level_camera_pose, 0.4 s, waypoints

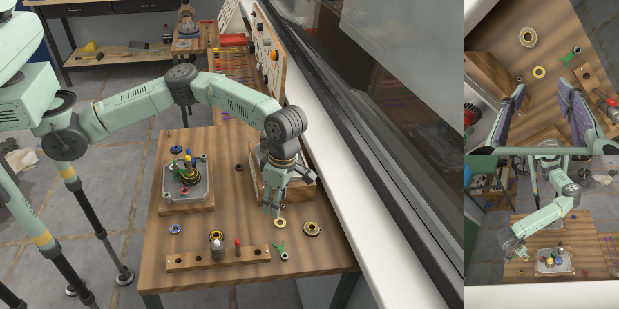R 96 614 530, -2 100 0, -52 -1 -85, 57. Base. Camera 708, -2 65 76, 100 3 0
R524654383498600500448499415057 B500500500

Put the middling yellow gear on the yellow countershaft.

R548665377500600500442500418057
